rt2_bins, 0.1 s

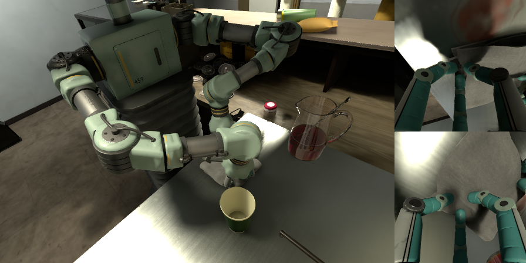R 479 44 939, -25 7 -97, -23 96 13, 25, tips 0 -20 145, 19 11 146, -17 10 145. L 364 104 937, 17 -12 -98, 90 43 11, 13, tips 0 15 147, 12 -7 147, -13 -8 147. Camera 769 -218 1519, -65 35 -68, 59 79 -15

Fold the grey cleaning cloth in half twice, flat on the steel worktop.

0 128 128 128 128 128 128 204 128 128 128 128 128 128 128 128 128 128 128 128 128 128 128 250 128 127 127 127 129 127 129 128 127
